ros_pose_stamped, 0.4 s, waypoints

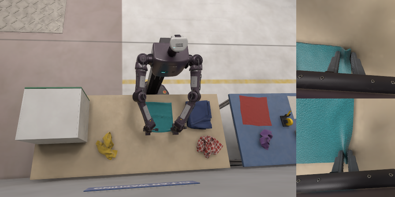R 565 -150 835, -8 9 -99, 100 0 -8, 9. L 567 107 835, -8 -8 -99, 100 -1 -8, 25. Base. Camera 861 -353 2686, -33 11 -94, 5 99 10
right_pose: {position: {x: 0.5646, y: -0.1497, z: 0.8352}, orientation: {x: -0.708, y: -0.704, z: -0.004, w: 0.062}}
right_gripper: {position: 0.0093}
left_pose: {position: {x: 0.5674, y: 0.1073, z: 0.8346}, orientation: {x: 0.708, y: 0.704, z: -0.059, w: 0.001}}
left_gripper: {position: 0.0250}
base: {forward: 0.0000, left: 0.0000, turn_left: 0.000}

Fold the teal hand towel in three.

right_pose: {position: {x: 0.5587, y: -0.1503, z: 0.8330}, orientation: {x: -0.708, y: -0.704, z: -0.002, w: 0.060}}
right_gripper: {position: 0.0076}
left_pose: {position: {x: 0.5595, y: 0.1074, z: 0.8332}, orientation: {x: 0.707, y: 0.704, z: -0.062, w: -0.003}}
left_gripper: {position: 0.0079}
